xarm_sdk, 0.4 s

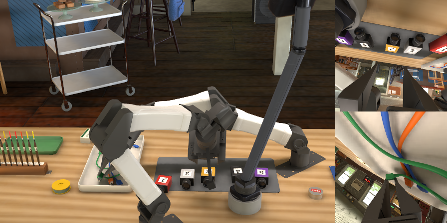R 367 303 853, -19 77 -61, -49 -61 -62, 15. L 121 51 933, 55 -46 -70, 64 76 1, 61. Camera -872 801 1745, 76 -47 -45, -54 -84 -4
right.set_servo_cartesian([366.6, 302.8, 853.0, -134.5, 29.9, -11.9])
right.set_gripper_position(166)
left.set_servo_cartesian([120.6, 51.3, 933.1, 179.2, 45.9, 139.3])
left.set_gripper_position(686)

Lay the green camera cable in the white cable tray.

right.set_servo_cartesian([365.9, 303.3, 851.6, -134.4, 29.8, -11.9])
right.set_gripper_position(111)
left.set_servo_cartesian([120.5, 51.1, 932.9, 179.3, 45.8, 139.4])
left.set_gripper_position(689)
